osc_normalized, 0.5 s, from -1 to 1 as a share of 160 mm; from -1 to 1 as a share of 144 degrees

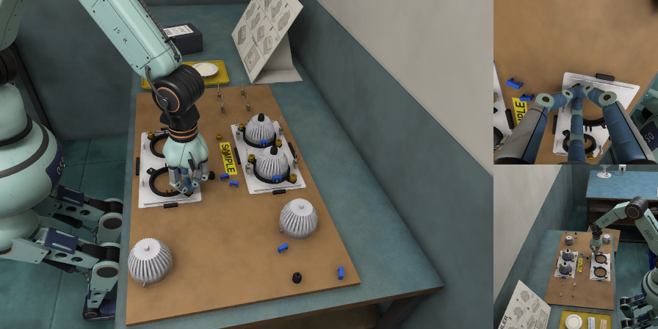R 390 -247 46, 0 -1 -100, -94 35 -1, 0, tips 0 -5 147, 8 1 145, -4 5 145. Base. Camera 377 -807 637, 19 70 -69, 98 -22 4

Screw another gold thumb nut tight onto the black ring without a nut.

[0.002, 0.002, 0.064, -0.001, 0.000, -0.009, 0.92, 0.000, -0.023, 0.000, 0.018, 0.010, -0.003, -0.014, 0.008, -0.003, 0.000, 0.000, 0.000]
